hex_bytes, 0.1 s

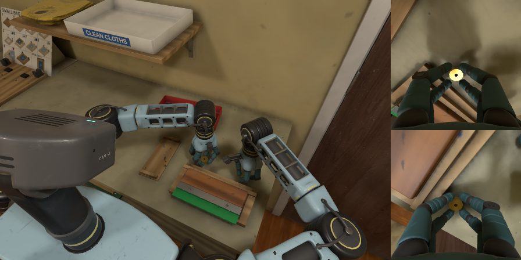R 158 711 460, 0 100 0, -24 0 97, 8, tips 19 -10 131, 19 14 131, -19 14 131, -19 -12 131. L 16 711 536, 0 100 1, 92 0 39, 11, tips 18 13 131, 19 -14 131, -19 -16 131, -19 14 131. Base. Camera 1538, -2 72 69, 100 2 0

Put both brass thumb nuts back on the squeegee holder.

801805806800800800FFF8008128008007EE8008007EE8008008168007FC7FE807800800800FB88007EC80080081280080080F8008007EE800800800800
